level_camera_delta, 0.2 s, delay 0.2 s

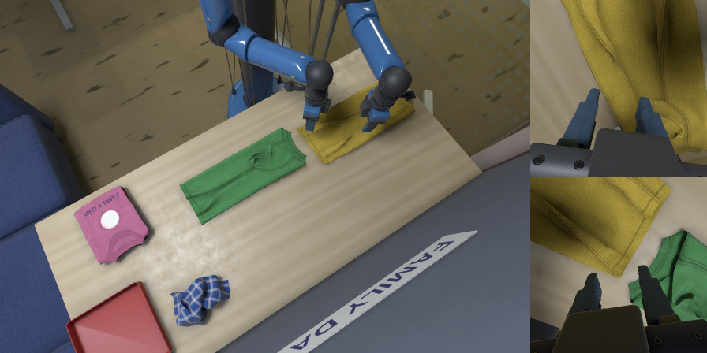R 155 891 466, 6 99 -8, -30 -6 -95, 46. L 333 882 457, 0 100 0, 0 0 100, 46. Base. Camera 993, 0 96 29, 100 0 0

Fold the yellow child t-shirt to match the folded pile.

R497511508499525496500 L472510472500534500500
